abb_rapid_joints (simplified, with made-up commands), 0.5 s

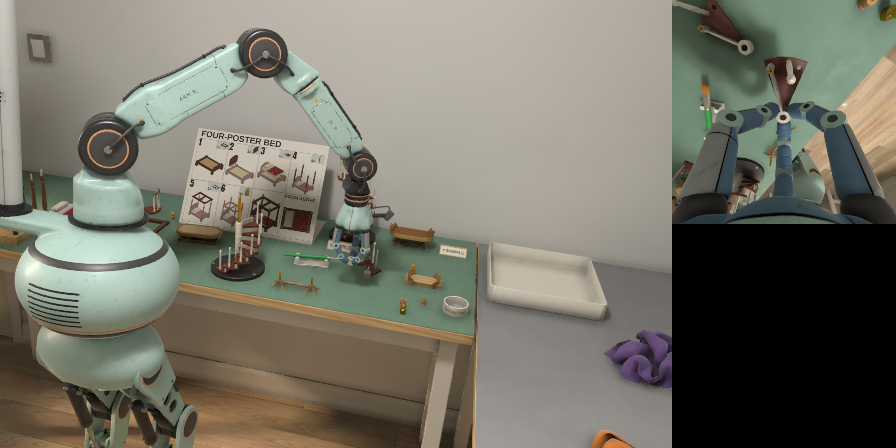R joints 59 49 89 7 38 117, 273 -487 90, 0 -1 -100, -100 3 0, 11, tips 0 -15 146, 11 7 146, -12 7 146. Torso joints 302. Base. Camera -1159 -765 795, 90 20 -39, 26 -96 8
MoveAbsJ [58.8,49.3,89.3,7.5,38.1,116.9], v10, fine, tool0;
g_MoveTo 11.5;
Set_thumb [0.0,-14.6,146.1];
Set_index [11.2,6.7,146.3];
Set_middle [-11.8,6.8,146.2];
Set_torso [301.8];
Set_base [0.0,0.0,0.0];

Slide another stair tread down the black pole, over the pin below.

MoveAbsJ [58.9,47.3,90.0,7.4,39.3,116.8], v40, fine, tool0;
g_MoveTo 0.1;
Set_thumb [0.0,-2.5,139.9];
Set_index [-3.8,-3.3,137.3];
Set_middle [3.8,-1.9,136.6];
Set_base [0.0,0.1,0.0];
